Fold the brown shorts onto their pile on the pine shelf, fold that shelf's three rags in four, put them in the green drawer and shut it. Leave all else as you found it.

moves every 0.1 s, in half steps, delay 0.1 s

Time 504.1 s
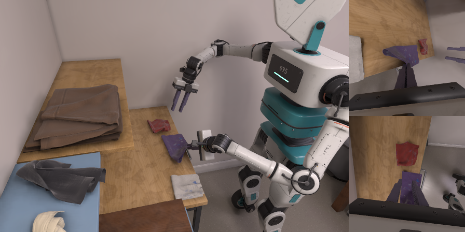C534 R508661507471595486592532523037e568597579 L523682460463565566491427567003e612648379

R499480504498500499500 L483460517491518511500
R499482504498500499500 L483464514488518511500
R497482503498500496504 L484464510488518511500
R497482503 L486464507491518511500
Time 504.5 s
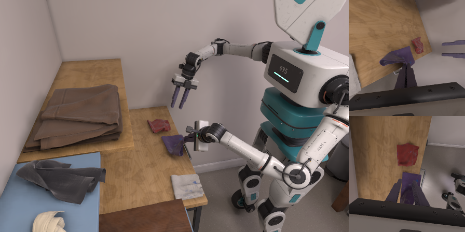C534 R507657508472595486592530523041e568596579 L519673464466568566507432573003e604642381

R497480503498498499500 L490468502491518511500
R497480503498498499500 L490468499490518512500
R496482502500500497503 L489468501490516512500
R497482500500500497500 L489470501489516509500
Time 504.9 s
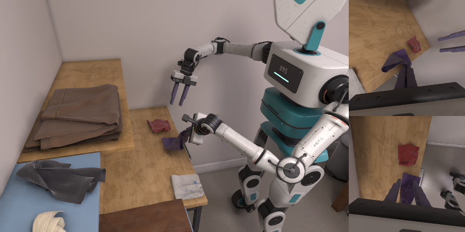C534 R506653509474595484593529523044e568594579 L517666464469570565523439576003e598637381

R498480499498500499500 L489472501489518509500
R497480500497500497500 L490472499491518511500
R497482500 L490472499490518512500
R498482499498498499500 L490474499488518511500
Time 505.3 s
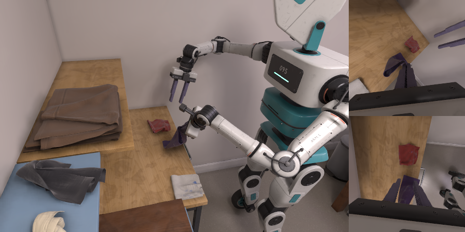C534 R506648509476596483593527523044e567593579 L514660464472573563537448577003e593631382

R500482497497498497504 L491474498489518509500
R497480497498500496500 L493476499491518511500
R497480497498500496505 L494476500490518512500
R497482497 L496476499490518512500
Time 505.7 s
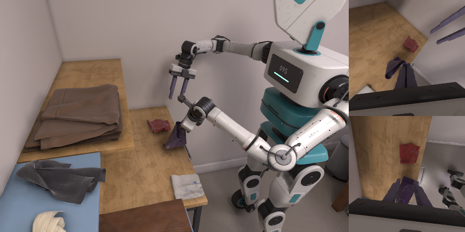C534 R505644508478596482594526523049e567592578 L513654464475575561552458574003e588626383

R497482497498500499500 L497476497491516511500
R498480496497500497500 L497478497489516509500
R497480495497498497500 L498478496489518509500
R495482496497498497503 L498480496489518509500
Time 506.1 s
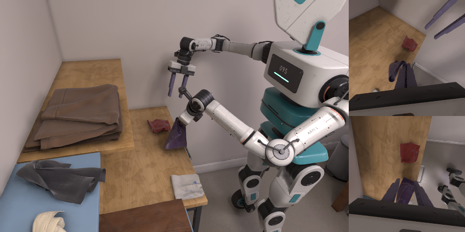C534 R505640507480596480594524523049e566590577 L512649463476578558564468570003e585621383

R497482495498500496500 L498480496490518512500
R497482495e494484495 L500478494490518512500
R497482495498500499500e497486495 L501480493489518509500
R498482493497498497500 L499480492489518509500
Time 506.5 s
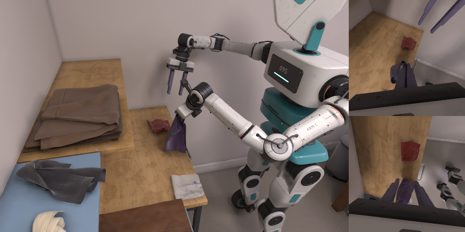C534 R504636506482596478595523523052e564588576 L512645462477581554576479562003e583616384

R498482493497498497503 L499480492490518512500
R495482493498500496500 L501482490491518511500
R497480492498500496500 L499482489491518511500
R497480492 L499482489488518511500
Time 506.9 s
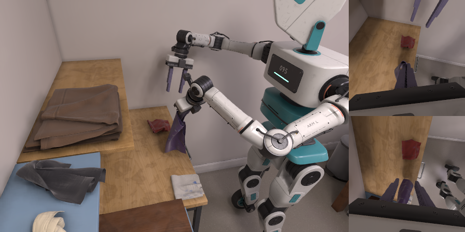C534 R503632505485596476595520524055e563586573 L512640460478583551585490552003e581612383

R497482492498500499500 L501482487488518511500
R497482492497500497500 L501482487491518511500
R496482489497498497503 L502484486491516511500
R496480489497498497500 L502484486489516509500
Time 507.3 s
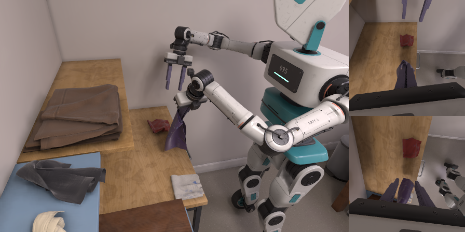C534 R503628503487596475595519524055e562585572 L512637458478585548591500542003e581609382

R498480490497500497505 L500484484489518509500
R497482492 L502486486489518509500
R496484489500500497500 L502488486491516511500
R497490492 L501492490493510508500
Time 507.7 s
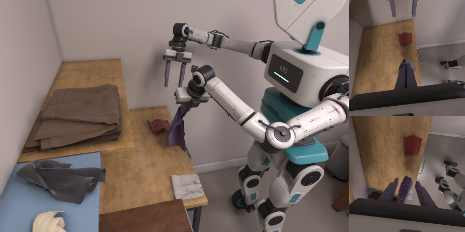C534 R502623500489596473595518524060e560583568 L512633454477587543595511527003e580605381

R500496497
hold
L500500503
hold
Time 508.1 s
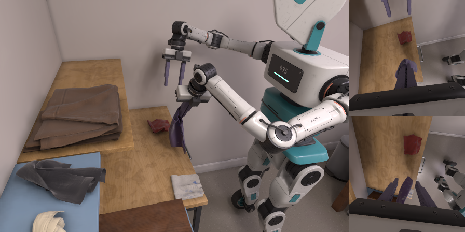C534 R502622500490596473596517524060e559583568 L512633453476588542596514524003e580604381

hold
hold
hold
hold
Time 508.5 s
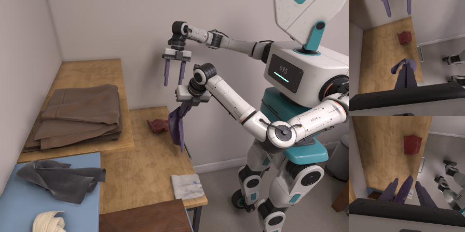C534 R502622500490596473596517524060e559583568 L512632453476588542596514524003e580604381

hold
hold
hold
hold
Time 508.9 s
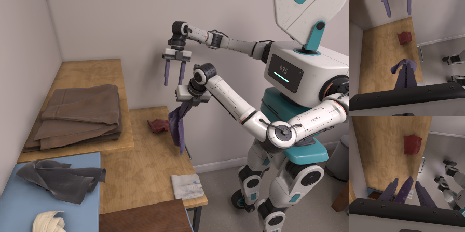C534 R502622500490596473596517524060e559583568 L512632453476588542596514524003e580604381

hold
hold
hold
hold
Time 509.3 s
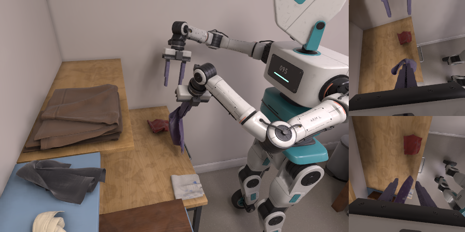C534 R502622500490596473596517524060e559583568 L512633453476588542596514524003e580604381

hold
hold
hold
hold
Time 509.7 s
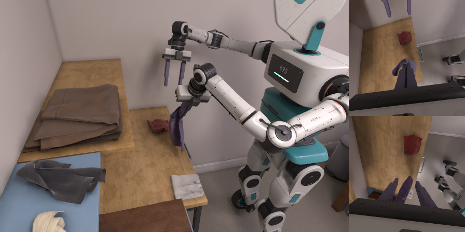C534 R502622500490596473596517524060e559583568 L512633453476588542596514524003e580604381

hold
hold
hold
hold
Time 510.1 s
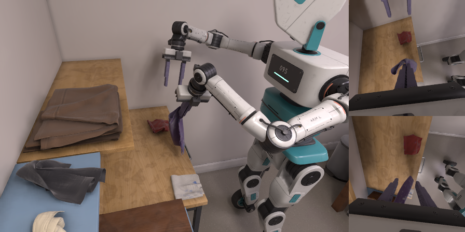C534 R502622500490596473596517524060e559583568 L512633453476588542596514524003e580604381

hold
hold
hold
hold
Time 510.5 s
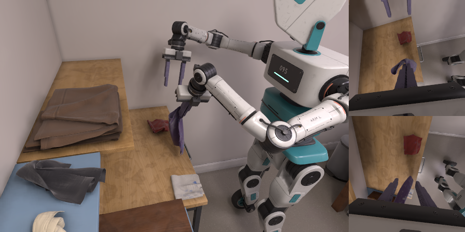C534 R502622500490596473596517524060e559583568 L512633453476588542596514524003e580604381

hold
hold
hold
hold
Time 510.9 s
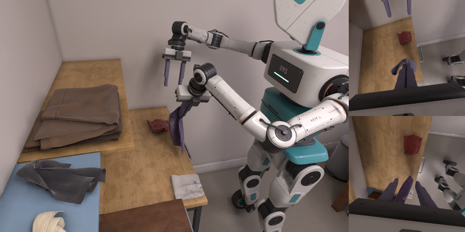C534 R502622500490596473596517524060e559583568 L512633453476588542596514524003e580604381

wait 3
R502502486493498499500 L501500493493500499500
R506506471486496498500 L503500484484498497500
R509508468484496497500 L504500483483498496500
R508506467484498497500 L504500483483498496500e490482515
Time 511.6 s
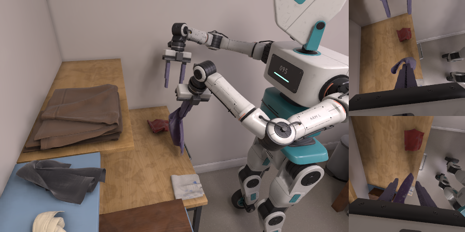C534 R503623495491593465595518524060e559585568 L513633451478591534596514524003e579601382

R509504465484498497500 L503500481481496497500e490486518
R509504465484496497500 L502502483480496496500e491484519
R508504467484496497500 L502500483480498496500e491476516
R508506467484498497500 L503498484483498496500
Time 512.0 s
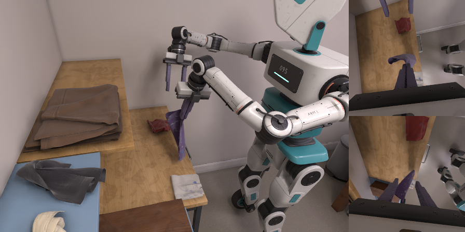C534 R505624487495589454595518524060e559588568 L513633447480596520596515524003e577597386

R508506467484498497500 L504500483483498496500
R508504467486498498500 L503500481481498497500
R509504468486496498500 L504500483481496497500
R510504467484496497500 L504500483483496496500e494472513
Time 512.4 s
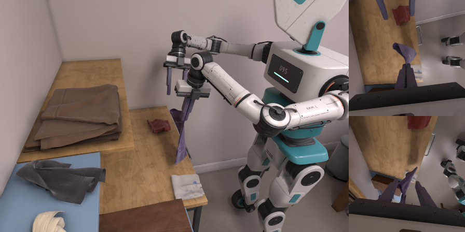C534 R507626480497583445595519524060e559592568 L514633443483598506596515524003e575593389

R508504467484498497500 L503498481483498496500e494468513
R508504467484498497500 L503498481483498496500e495464512
R509504468484496497500 L503498484481498497500e498460511
R509504468484496497500 L503498484481498497500e497462516
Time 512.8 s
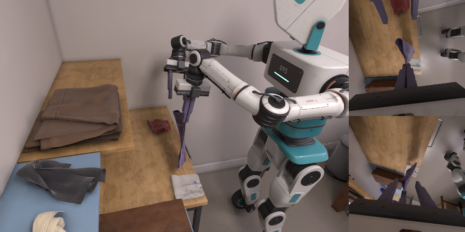C534 R508626473501576435595520524060e560596567 L515632439486599492596516524003e574585392

R508506467486498498500 L504498483483498496500e497466519
R506504471486498498500 L503498484484496497500e498468517
R506502481 L504498490490498499500
L501498496
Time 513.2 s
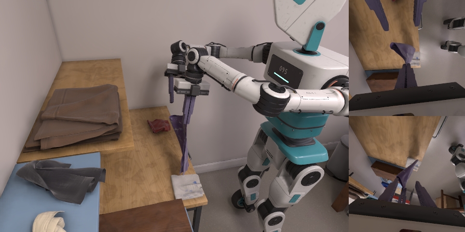C534 R510627467503570428595521524060e560599566 L516632436488597481596516524003e574579395

hold
hold
hold
hold
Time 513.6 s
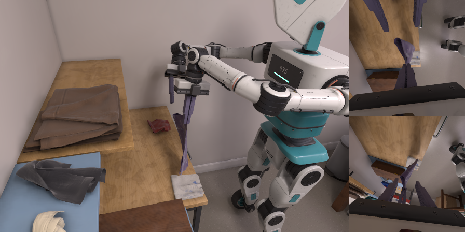C534 R510627467503570428595521524060e559600566 L516632436488597481596516524003e574579395

hold
hold
hold
hold
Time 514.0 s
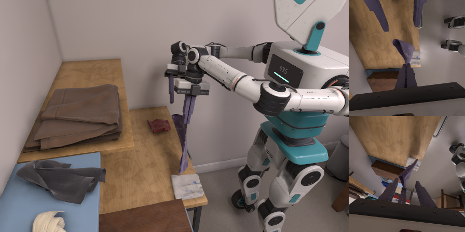C534 R510627467503570428595521524060e559600566 L516632436488597481596516524003e574579395

hold
hold
hold
hold
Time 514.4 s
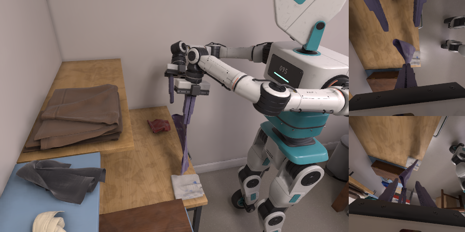C534 R510627467503570428595521524060e559600566 L516632436488597481596516524003e574579395

hold
hold
hold
hold
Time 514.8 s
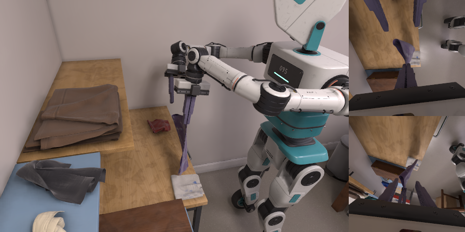C534 R510627467503570428595521524060e559600566 L516632436488597481596516524003e574579395

hold
R488502495501494498500
R477502490503488497500
R476502485504486495500
R481504486505486497500
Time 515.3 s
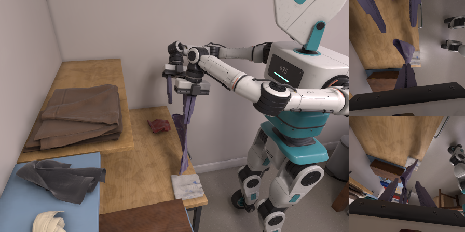C534 R507628465508570430594519530060e556598559 L516632436488597481596516524003e574579395

R486506485504486498500
R489504482504486498500
R492506482505486497500
R494508482505486497500
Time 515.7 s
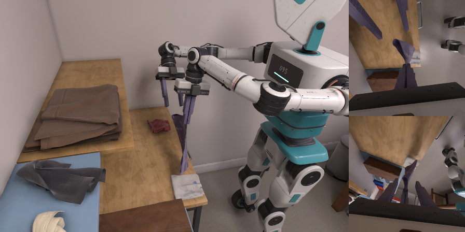C534 R504629462518572433590515541060e551596547 L516632436488597481596516524003e574579395

R500510482504486498500
R503510481503488497494
R506516478501494498500
R508526475502498501490
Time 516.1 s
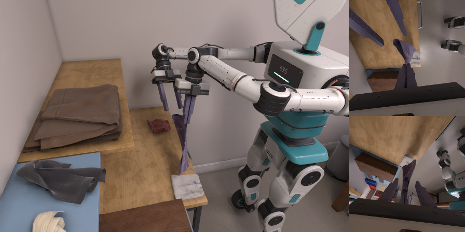C534 R504631458526573437586512550060e549595538 L516632436488597481596516524003e574579395

R511534472
R512534471
R509524484
hold
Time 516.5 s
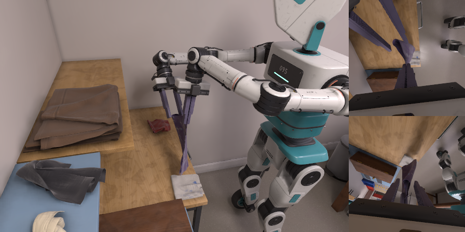C534 R506638452526574438586512550050e550598537 L516632436488597481596516524003e574579395

R499500502
R500500500500500500486
hold
hold
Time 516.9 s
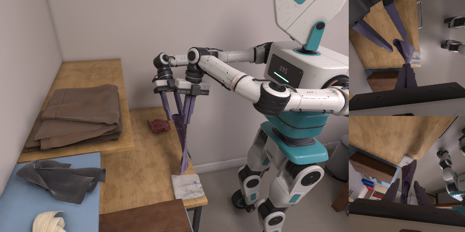C534 R506638452526574438586512550050e550598537 L516632436488597481596516524003e574579395

hold
hold
hold
R500500500500502500486
hold
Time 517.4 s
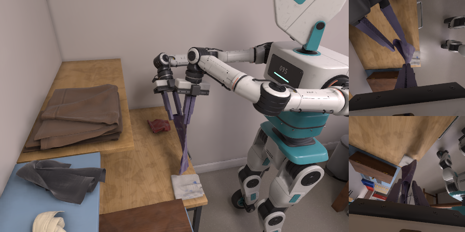C534 R506638452526574438586512550027e550598537 L516632436488597481596516524003e574579395

hold
hold
R500500500500500500490
R500500500500500500490
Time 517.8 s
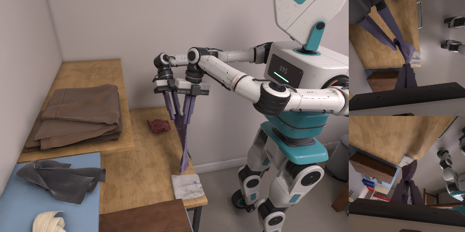C534 R506638452525574438586512549022e550598537 L516632436488597481596516524003e574579395

R500500500500500500494
R500500500500500500494
R500500500500500500495
hold
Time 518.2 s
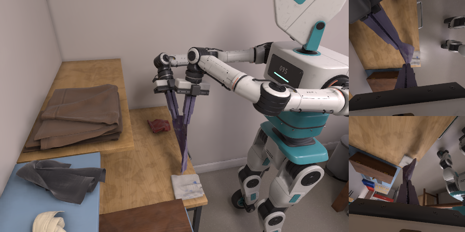C534 R506638452525574438586512549003e550598537 L516632436488597481596516524003e574579395

hold
hold
hold
hold
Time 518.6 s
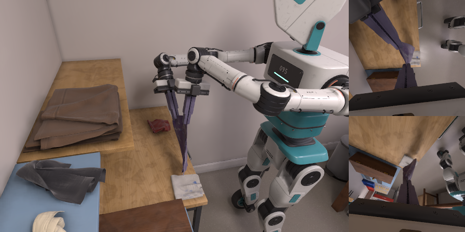C534 R506638452525574438586512550003e550598537 L516632436488597481596516524003e574579395

hold
hold
hold
hold
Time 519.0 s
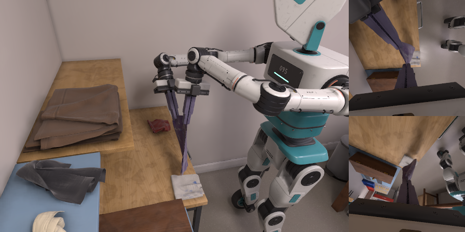C534 R506638452525574438586512550003e550598537 L516632436488597481596516524003e574579395

hold
hold
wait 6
R500496506503506503500 L503502505506500500500
R502492510506512505500 L508502509511502499500
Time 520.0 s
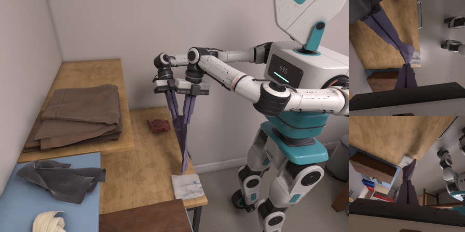C534 R506638452525574438586512549003e550598539 L516632436488598482596516524003e574579394

R506490511508514507500 L511502509513502501500
R512492510508512507500 L512504508513502501500
R514496512508512507500 L515506507514502499500
R515498513508514507500 L518508510514502499500
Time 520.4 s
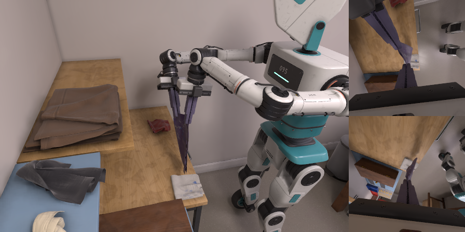C534 R508636454515579440590514541003e551597547 L518633438488599491596514524003e575582388

R519498511508514507500 L518508510513502501500
R521498513506514508500 L518506510513502501500
R524498513506514508500 L521508510516502500500
R526500512508514507500 L522508511513502501500
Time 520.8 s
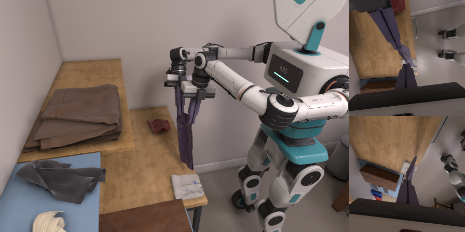C534 R512636457503583444593518531003e554596555 L522634440488599502596512524003e578585382

R526502512509512505500 L523508510513502501500
R528502514509510505500 L525510511510500501500
R531504513509508505500 L528512511509500502500
R536506513510504504500 L531514511509502502500
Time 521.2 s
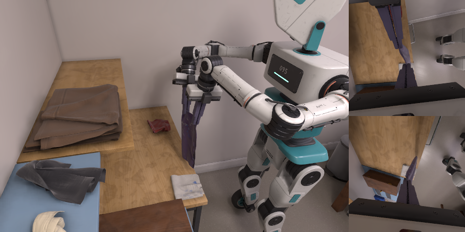C534 R518636459495586449595520525003e555594559 L527636442487599510596510524003e579588377

R542508515511502502500 L533514510510502501500
R548512515511502502500 L536518510510502501500
R552514516511502502500 L538518512509500502500
R551514515511502502500 L536516510509500502500
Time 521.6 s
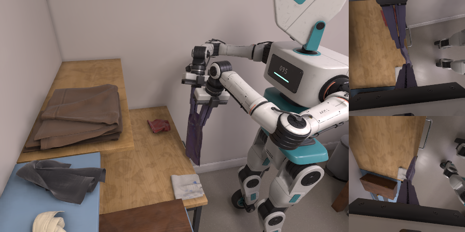C534 R528639463491590457595521524003e557592563 L535640445485597518596511524003e584594370

R531508511 L522510506
hold
R500500500
L502500501
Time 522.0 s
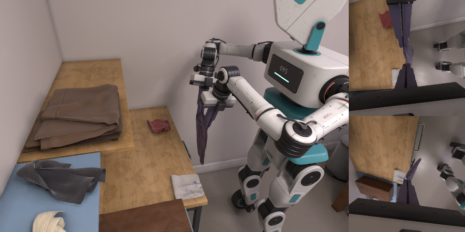C534 R534640465490591461595521524003e557592564 L539642446484596521596510525003e585595368

hold
hold
hold
hold
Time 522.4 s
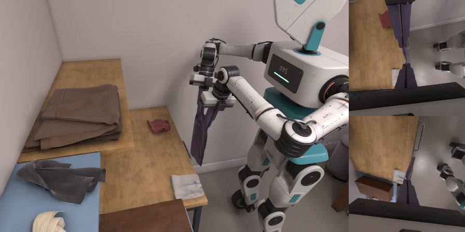C534 R534640465490591460595521524003e557592564 L539642446484597521596510525003e585595368

hold
hold
hold
hold
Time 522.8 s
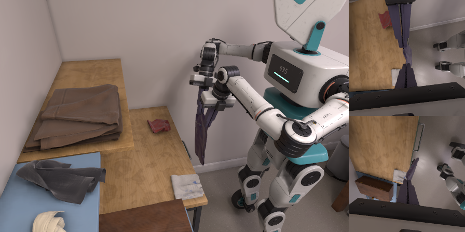C534 R534640465490591460595521524003e557592564 L539642446484597521596510525003e585595368

hold
hold
hold
hold
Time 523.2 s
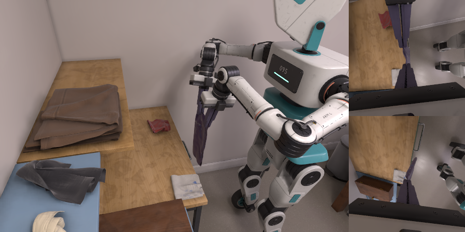C534 R534640465490591460595521524003e557592564 L539642446484597521596510525003e585595368

hold
hold
hold
hold
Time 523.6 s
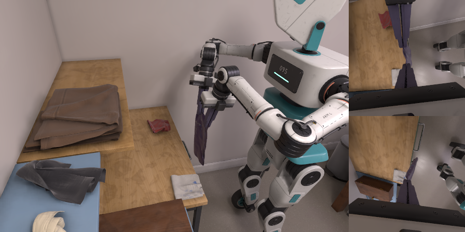C534 R534640465490591460595521524003e557592564 L539642446484597521596510525003e585595368

hold
hold
hold
hold
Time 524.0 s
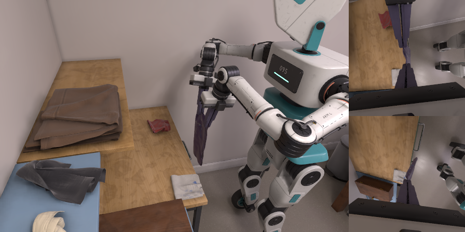C534 R534640465490591460595521524003e557592564 L539642446484597521596510525003e585595368

hold
hold
hold
hold
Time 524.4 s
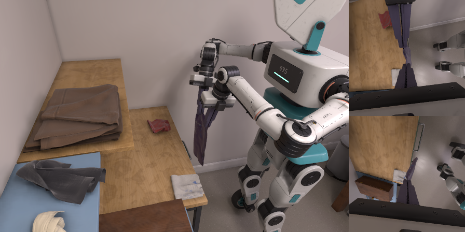C534 R534640465490591460595521524003e557592564 L539642446484597521596510525003e585595368

hold
hold
hold
hold
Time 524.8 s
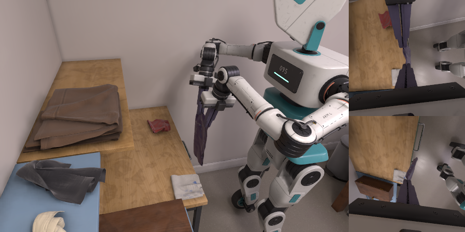C534 R534640465490591460595521524003e557592564 L539642446484597521596510525003e585595368

hold
R500504500 L500502500
R500520500e502502501 L498518499
R498536499 L497536500
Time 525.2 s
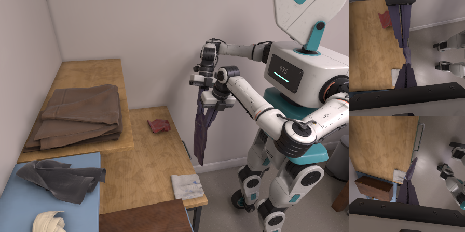C534 R534642465490591461595521524003e557592564 L539643446484597521596510525003e585596368

R497540500 L497542500
R497538500 L498538499
R496530499 L496532499
R496528499 L496528499
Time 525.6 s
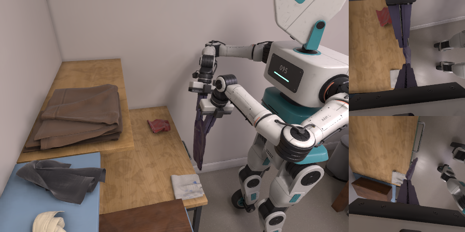C534 R533650465490591460595521524003e558596564 L538652446484597521596510525003e586600368

R491522498 L491522498
R484518497 L484518497
R474516493 L474516493
R468512491500500503500 L468512491500500503500
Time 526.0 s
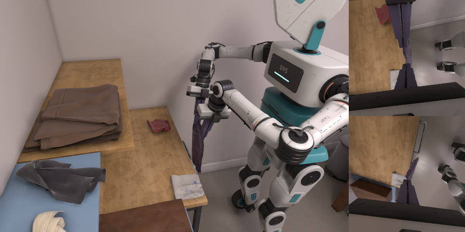C534 R530654464490591460595520524003e557598562 L535656445484597521596510525003e586602369

R465508491 L465510491
R465506491500502503500 L465508491
R465506491 L465506491499500502500
R465506491497500503500 L465504491499500504500
